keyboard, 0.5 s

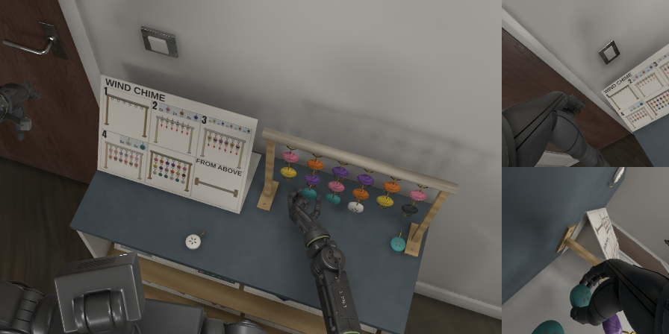R 150 1588 706, 32 12 94, -95 0 32, 33, tips 12 16 105, 20 61 105, 6 62 105, -8 35 47, -18 35 43. L -467 1218 726, 0 100 0, -15 0 -99, 81, tips 13 10 103, 18 -89 104, 3 -90 105, -11 -90 102, -24 -88 86. Base. Camera 2455, 0 90 44, 100 0 0

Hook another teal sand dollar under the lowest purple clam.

R> d1 f9 w2 x14
